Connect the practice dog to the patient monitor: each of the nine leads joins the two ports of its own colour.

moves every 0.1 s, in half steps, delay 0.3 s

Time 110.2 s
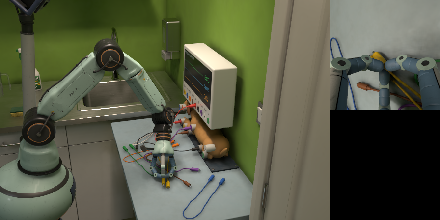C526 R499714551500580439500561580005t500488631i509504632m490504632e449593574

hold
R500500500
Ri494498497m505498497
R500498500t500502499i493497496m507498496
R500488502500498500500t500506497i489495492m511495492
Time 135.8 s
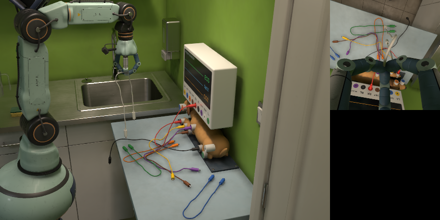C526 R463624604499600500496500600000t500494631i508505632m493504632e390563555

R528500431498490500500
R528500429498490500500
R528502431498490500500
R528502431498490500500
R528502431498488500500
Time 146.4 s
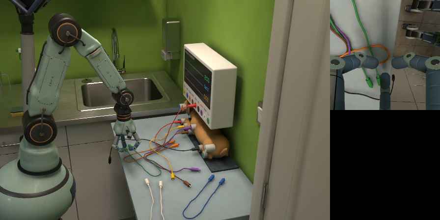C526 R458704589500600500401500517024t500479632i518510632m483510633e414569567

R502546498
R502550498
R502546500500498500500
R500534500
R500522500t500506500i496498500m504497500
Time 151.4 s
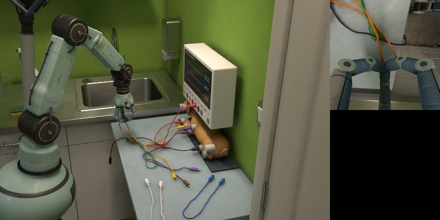C526 R452694637500600500401500516000t500494633i508504634m494503634e414573583

hold
R498496504500506500500
R494490510500514500500
R490482516500526500500
R487476522500534500500
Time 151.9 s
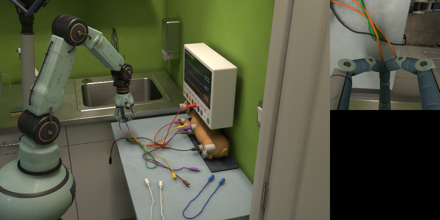C526 R452694637500600500401500516000t500494633i508504634m494503634e414573583

R485472526500540500500
R483470526500542500500
R485470526500542500500
R485470526500542500500
R487466524500540500500
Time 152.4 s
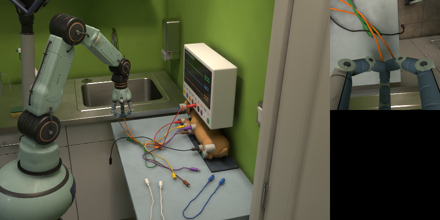C526 R449689642500600500409500541000t500494633i508504634m494503634e412573583

R490464520500536500500
R494460516500532502500
R496458512500530502500
R498458510500530500500
R498460508500528500500
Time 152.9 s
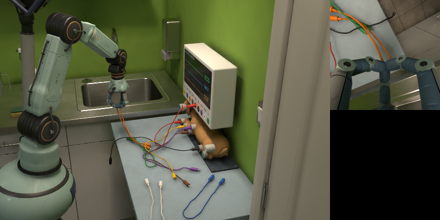C526 R445680648500600500431500572000t500494633i508504634m494503634e409571583

R498458508500528500500
R498456510500528500500
R498458510500528500500
R498464508500526500500
R498472506500518500500
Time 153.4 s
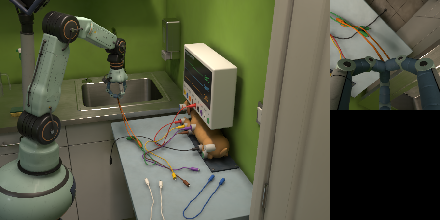C526 R444668651500600500454500589000t500494633i508504634m494503634e407570580

R500482504500512500500
R500492502
hold
hold
hold
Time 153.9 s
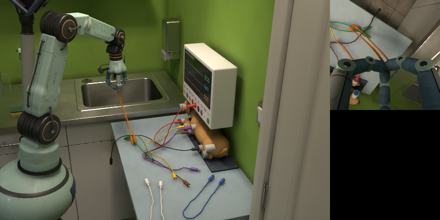C526 R444659653500600500473500596000t500494633i508504634m494503634e406569579

hold
hold
hold
hold
hold
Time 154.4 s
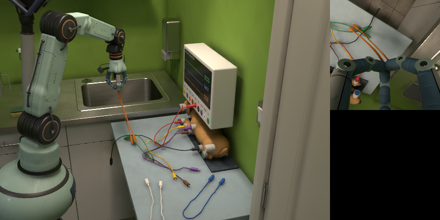C526 R443659653500600500473500596000t500494633i508504634m494503634e405569579

hold
hold
hold
hold
hold
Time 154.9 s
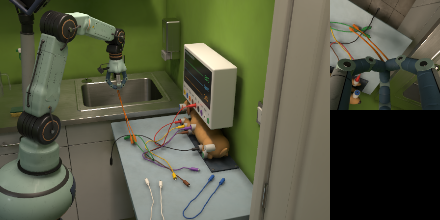C526 R443659653500600500473500596000t500494633i508504634m494503634e405569579

hold
hold
hold
hold
hold
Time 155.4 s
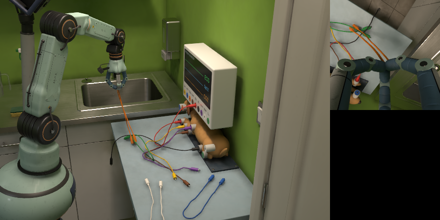C526 R443659653500600500473500596000t500494633i508504634m494503634e405569579

hold
hold
hold
hold
R504496496
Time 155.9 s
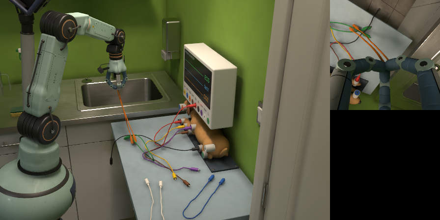C526 R443659653500600500473500596000t500494633i508504634m494503634e405569579

R508490492
R514482486
R518476480
R521472478
R523472477
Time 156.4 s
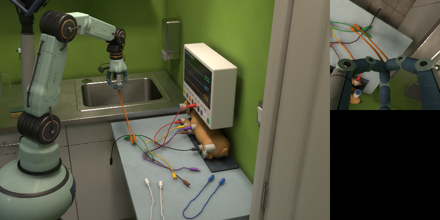C526 R444658652500600500473500596000t500494633i508504634m494503634e405569578

R523470477
R525470477
R525472477
R523472477
R523470479
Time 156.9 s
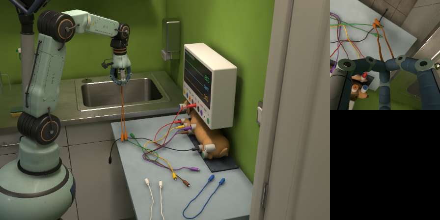C526 R450651646500600500473500596000t500494633i508504634m494503634e405568574

R524470481
R524472491
R522474501
R522476511
R522476515
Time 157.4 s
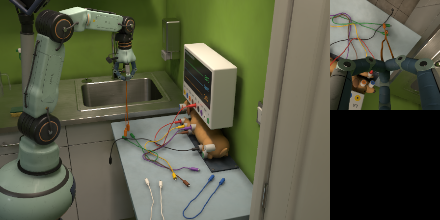C526 R457642640500600500473500596000t500494633i508504634m494503634e404567571

R522478517500496500500
R522482521500490500500
R519490528500480500500
R519496536500470500500
R519498540500464500500
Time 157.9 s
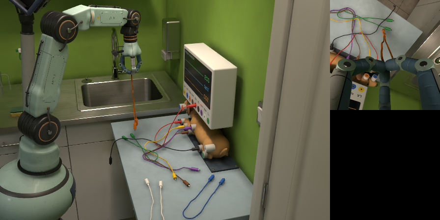C526 R463636643500600500472500596000t500494633i508504634m494503634e408569575

R517500540500460500500
R517502540500460500500
R517502542500460500500
R519502542502460500500
R519502540502460500500
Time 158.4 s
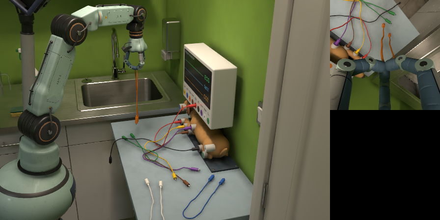C526 R468634652499600500446500584000t500494633i508504634m494503634e414574584

R517502540500460498500
R517500542500460498500
R517500542500460500500
R519502542500460500500
R519502540502462500500
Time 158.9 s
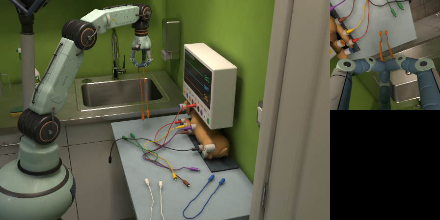C526 R473635663500600500418500558000t500494633i508504634m494503634e420581594

R515502536502466500500
R511502526500474500500
R508502518500482500500
R502500508500492500500
R500500502
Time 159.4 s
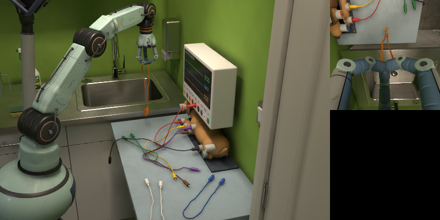C526 R477635675500600500403500525000t500494633i508504634m494502634e427592606

hold
hold
hold
hold
hold
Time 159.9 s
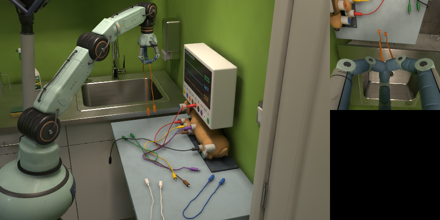C526 R478635677500600500401500517000t500494633i508504634m494502634e428596610

hold
hold
hold
hold
hold
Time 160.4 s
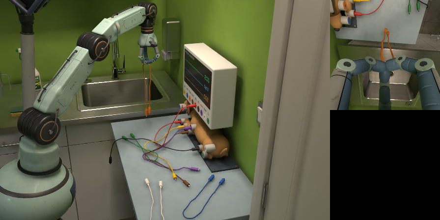C526 R478635677500600500401500517000t500494633i508504634m494502634e428596610

hold
hold
hold
hold
hold
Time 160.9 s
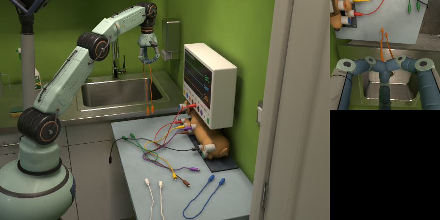C526 R478635677500600500401500517000t500494633i508504634m494502634e428596610

hold
hold
hold
hold
hold
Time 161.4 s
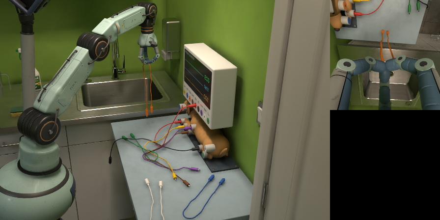C526 R478635677500600500401500517000t500494633i508504634m494502634e428596610

hold
hold
R504504500500504500500
R508508502500512500500
R514516504500520500500
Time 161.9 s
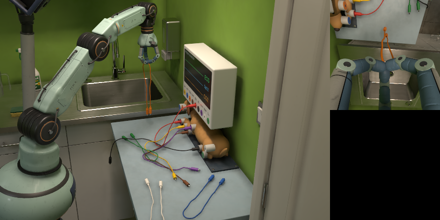C526 R478635677500600500401500517000t500494633i508504634m494502634e428596610

R518522506500526500500
R522526509500532500500
R524528509500534500500
R524528509500534500500
R522528509500532498500
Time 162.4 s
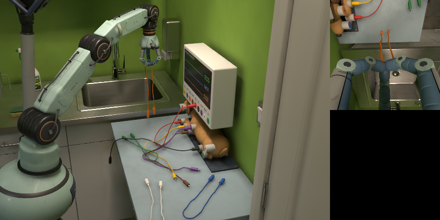C526 R481639678500600500405500530000t500494633i508504634m494502634e430599611

R522526507500532498500
R522526507500532500500
R518528506500526500500
R514528504500518500500
R508526502500510500500
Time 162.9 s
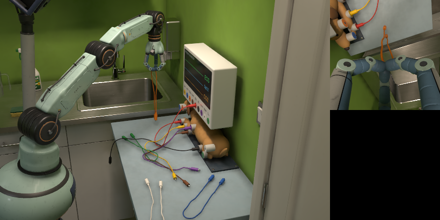C526 R487646680500600500419500558000t500494633i508504634m494502634e435607615

R502526502
R494526500
R484524496
R466520489
R450518483
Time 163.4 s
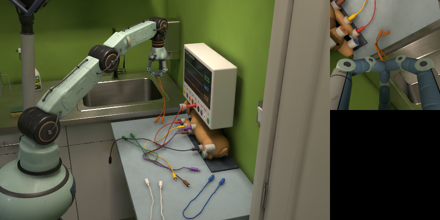C526 R490654681500600500429500570000t500494633i508504634m494502634e437611616

R436518479
R429518476
R427518476
R431522476
R433528476
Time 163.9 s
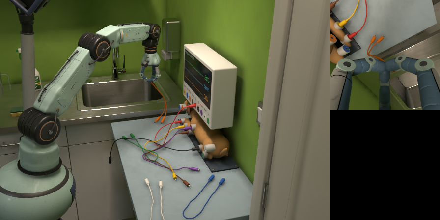C526 R480660678500600500428500570000t500494633i508504634m494503634e428595607

R435534476
R438540479
R442546481
R442548481
R442548481
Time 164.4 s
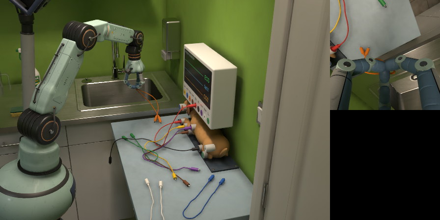C526 R461667671500600500429500570000t500494633i508504634m494503634e418582598

R446550481
R452554483
R458560485
R462566485
R464568485
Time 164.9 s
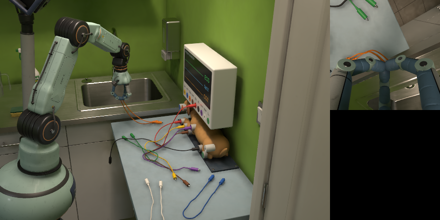C526 R445680666500600500429500570000t500494633i508503634m494502634e413578595

R466564487
R472562489
R478560491502500500500
R484556492
R488552494
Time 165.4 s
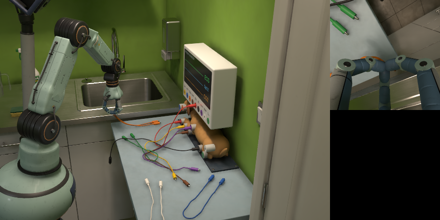C526 R435698662500600499429500570000t500494633i508503634m494502634e412579598

R490550494
R492544496t500507495i490495492m511495492
R496530496t500499502i498500499m502500499
R498518498t500480510i515510508m484510508
R498508498t500467512i528517511m471518511
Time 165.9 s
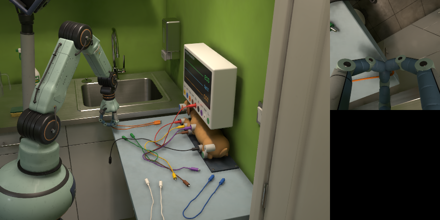C526 R430713660500600500429500570000t500494633i508504634m494503634e414584605

Rt500469509i527516510m471517510
Rt500469506m478512505
Rt500472504m480512504
Rt500473503m479515504
R504508498t500478501m481514503
